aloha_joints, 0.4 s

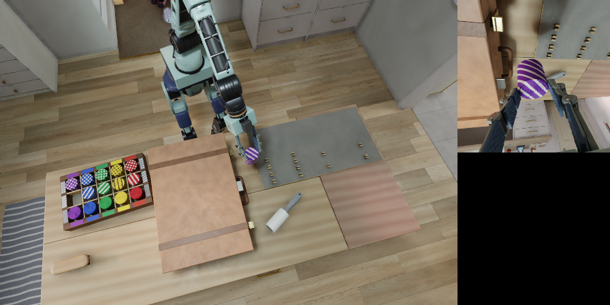R joints -6 16 -5 110 14 24 -18, 608 31 261, 51 8 -86, -15 99 1, 54. Torso joints 424. Base. Camera 888 -196 1116, -34 16 -93, 44 90 -1
[-0.098, 0.277, -0.091, 1.913, 0.238, 0.425, -0.318, 0.39, 0.424, 0.000, 0.000, 0.000]

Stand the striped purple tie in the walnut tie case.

[0.017, 0.215, -0.161, 1.940, 0.250, 0.468, -0.338, 0.35, 0.424, 0.000, 0.000, 0.000]
